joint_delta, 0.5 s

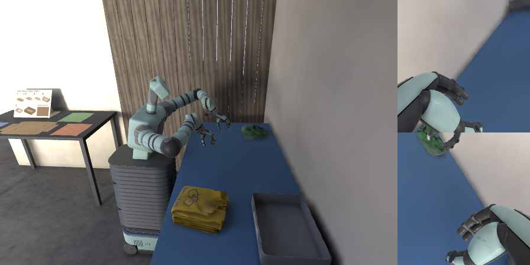R joints 95 73 -59 133 100 -92 92, 459 -124 192, 0 0 -100, 93 36 0, 29, tips 13 18 105, 18 60 106, 3 60 106. L joints 105 65 -73 117 91 -89 99, 550 110 202, 9 -1 -100, -99 14 -9, 40, tips 13 -13 104, 18 -66 106, 4 -66 105. Torso joints 167. Base. Camera 552 -1367 848, -11 90 -42, 99 11 -2

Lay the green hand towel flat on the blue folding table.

R500500500500500500500499t500500500i500500500m500500500 L500500500500500500501501t500500500 B503655525
